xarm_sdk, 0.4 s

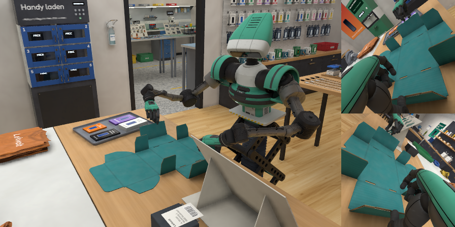R 554 -216 87, 10 29 -95, 30 91 30, 31, tips 16 17 108, 15 82 113, 6 43 74, -10 40 66, -21 39 60. L 561 222 87, 9 -29 -95, -27 91 -30, 30, tips 16 -17 107, 15 -82 113, 6 -44 75, -9 -40 66, -21 -39 60. Base. Camera 1304 1066 706, -52 -78 -35, -83 56 -2
right.set_servo_cartesian([553.6, -215.7, 87.1, 162.3, 0.2, 161.8])
right.set_gripper_position(276)
right.move_thumb(15.6, 16.5, 107.7)
right.move_index(14.8, 81.9, 112.8)
right.move_middle(6.1, 43.5, 74.2)
right.move_ring(-9.5, 39.8, 66.3)
right.move_little(-21.4, 38.8, 60.0)
left.set_servo_cartesian([561.0, 222.2, 87.2, -162.5, 0.0, -163.6])
left.set_gripper_position(270)
left.move_thumb(16.1, -17.4, 107.5)
left.move_index(15.2, -82.1, 112.7)
left.move_middle(6.4, -43.8, 74.6)
left.move_ring(-9.5, -39.8, 65.6)
left.move_little(-21.2, -39.3, 59.6)
base.move(0.0, 0.0, 0.0)

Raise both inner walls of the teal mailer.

right.set_servo_cartesian([555.5, -179.6, 107.0, 159.8, 0.0, 161.6])
right.set_gripper_position(291)
right.move_thumb(17.0, 14.3, 111.9)
right.move_index(15.2, 82.2, 112.2)
right.move_middle(6.1, 43.5, 74.3)
right.move_ring(-9.6, 39.8, 65.5)
right.move_little(-21.2, 38.8, 59.9)
left.set_servo_cartesian([561.4, 185.5, 106.8, -160.0, -0.2, -163.6])
left.set_gripper_position(293)
left.move_thumb(16.8, -14.6, 111.4)
left.move_index(15.1, -82.2, 112.5)
left.move_middle(6.4, -43.8, 74.7)
left.move_little(-21.0, -39.3, 59.7)
